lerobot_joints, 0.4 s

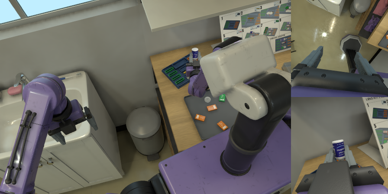R joints 108 -10 5 91 -115 -90 -166, 661 -256 928, 89 -45 -3, -45 -89 0, 31. L joints 159 80 60 120 9 -158 -67, 340 341 1205, 0 0 -100, 0 -100 0, 94. Torso joints 768. Base. Camera -71 197 1827, 56 -12 -82, -39 -91 -14
{"right_j1.pos": 108.3, "right_j2.pos": -9.6, "right_j3.pos": 5.0, "right_j4.pos": 90.6, "right_j5.pos": -114.5, "right_j6.pos": -90.0, "right_j7.pos": -165.7, "right_grip.pos": 33, "left_j1.pos": 158.6, "left_j2.pos": 79.7, "left_j3.pos": 60.1, "left_j4.pos": 119.8, "left_j5.pos": 9.2, "left_j6.pos": -158.3, "left_j7.pos": -66.7, "left_grip.pos": 100, "t1.pos": 768.1, "forward.pos": 0.0, "left.pos": 0.0, "turn_left.pos": 0.0}

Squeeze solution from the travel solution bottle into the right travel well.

{"right_j1.pos": 108.3, "right_j2.pos": -9.6, "right_j3.pos": 5.0, "right_j4.pos": 90.6, "right_j5.pos": -114.5, "right_j6.pos": -90.0, "right_j7.pos": -165.7, "right_grip.pos": 1, "left_j1.pos": 158.6, "left_j2.pos": 79.7, "left_j3.pos": 60.1, "left_j4.pos": 119.8, "left_j5.pos": 9.2, "left_j6.pos": -158.3, "left_j7.pos": -66.7, "left_grip.pos": 100, "t1.pos": 768.2, "forward.pos": 0.0, "left.pos": 0.0, "turn_left.pos": 0.0}
